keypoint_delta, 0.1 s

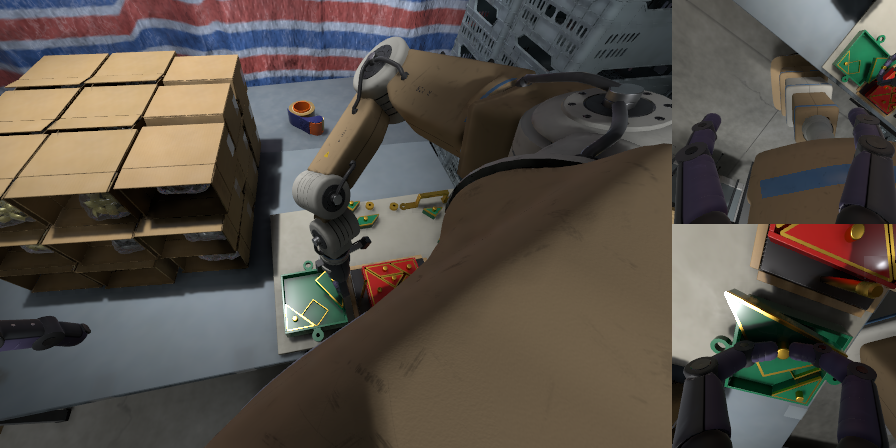R -4 626 253, -1 100 0, 46 1 -89, 8, tips 0 -13 129, 0 11 130. L -263 227 -8, 0 100 0, 67 0 74, 126, tips 0 75 146, 0 -74 147. Base. Head -48 56. Camera 730, 0 83 56, 100 0 0

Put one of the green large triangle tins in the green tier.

R491512482501500491500500508t500505497i500491496 L499500499501500501501500500 B500500500
